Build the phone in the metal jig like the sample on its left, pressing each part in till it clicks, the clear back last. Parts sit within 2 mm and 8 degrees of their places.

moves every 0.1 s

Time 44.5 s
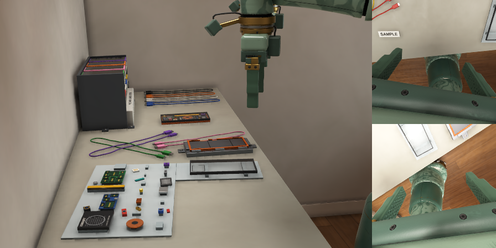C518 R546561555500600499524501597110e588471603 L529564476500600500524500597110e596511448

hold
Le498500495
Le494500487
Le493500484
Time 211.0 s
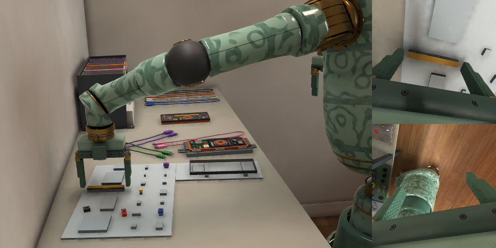C518 R613606644500600498576501565110e681531660 L441630519500600500600500500104e496546481

L500504500
hold
hold
L500499500500501500486
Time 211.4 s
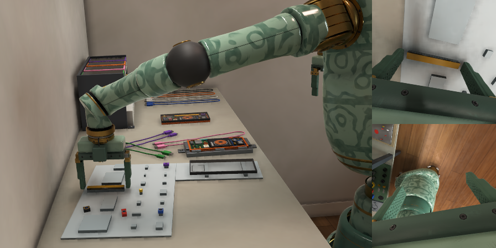C518 R613606644500600498576501565110e681531660 L440631519500600500600500500104e496546482

hold
hold
L501500500500500500493
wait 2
L501498500500499500504
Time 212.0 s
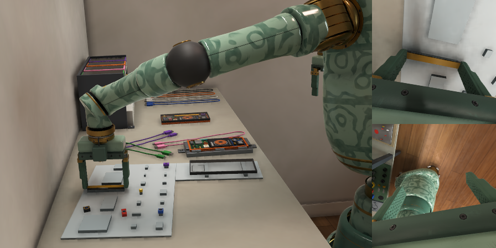C518 R613606644500600498576501565110e681531660 L441631519500600500600500499093e496546482

L505493504
L511488510
L519484519
L527483526500499500500
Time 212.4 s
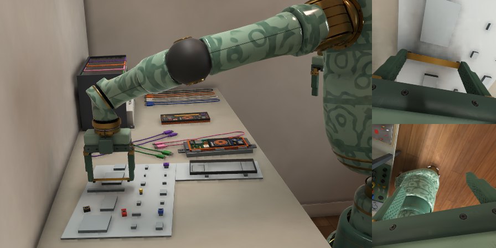C518 R613606644500600498576501565110e681531660 L445626524499600500600501500093e496544479

L533485533
L537487536500499499500
L539490538500499499500
L540492539500498499500e495498513
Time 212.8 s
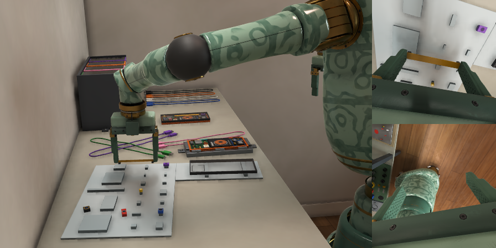C518 R613606644500600498576501565110e681531660 L461621539499600500600501502093e496542480

L540494539
L539495539500499499500
L539496539
L540497540500499500500
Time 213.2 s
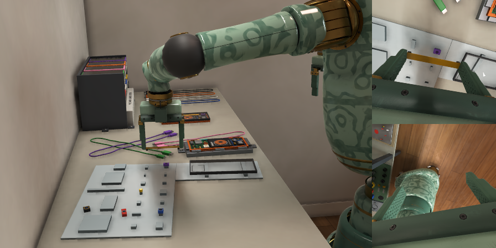C518 R613606644500600498576501565110e681531660 L478619557500600500600500504093e493543488

L539498539500498500500
L540499539
L539501538500499500500
L539502539500499500500
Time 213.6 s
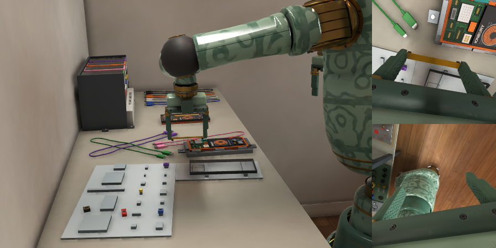C518 R613606644500600498576501565110e681531660 L495618574499600500600501506093e492546504

L539503539500499499500e503504543
L539505538501498499500
L535507534501498500500
L530509529
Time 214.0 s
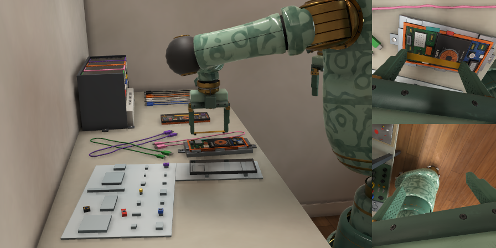C518 R613606644500600498576501565110e681531660 L512621591499600500600501509093e494549522

L520511520500499500500
L512511512
L506506505501499500500
hold
